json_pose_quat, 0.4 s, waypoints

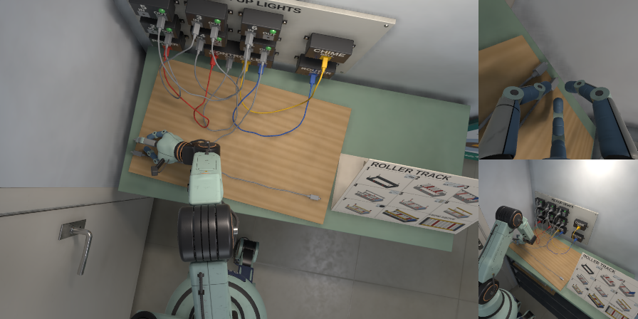R 439 315 912, 9 83 -55, 88 18 43, 26, tips 0 -21 146, 18 11 147, -18 10 147. Base. Camera 347 27 2015, 8 -1 -100, 17 -98 2
{"arm": {"position": [0.439, 0.315, 0.912], "rotation": [0.210, -0.476, -0.740, -0.426], "gripper": 0.026, "thumb": [0.000, -0.021, 0.146], "index": [0.018, 0.011, 0.147], "middle": [-0.018, 0.010, 0.147]}, "base": [0.000, 0.000, 0.000]}

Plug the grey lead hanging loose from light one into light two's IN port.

{"arm": {"position": [0.444, 0.339, 0.893], "rotation": [0.212, -0.473, -0.742, -0.425], "gripper": 0.025}}
